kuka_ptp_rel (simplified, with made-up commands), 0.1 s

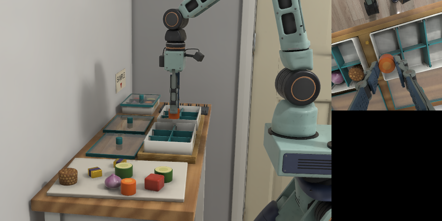R joints -7 7 -26 118 4 56 -17, 398 -108 126, 0 1 -100, 7 100 1, 36. Torso joints 325. Base. Camera 333 1313 459, 6 -97 -24, -100 -7 1

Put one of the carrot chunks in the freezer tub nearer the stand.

PTP_REL {A1 2.51, A2 0.53, A3 -1.27, A4 -0.47, A5 0.48, A6 0.09, A7 -4.01}
GRIP(31.0)
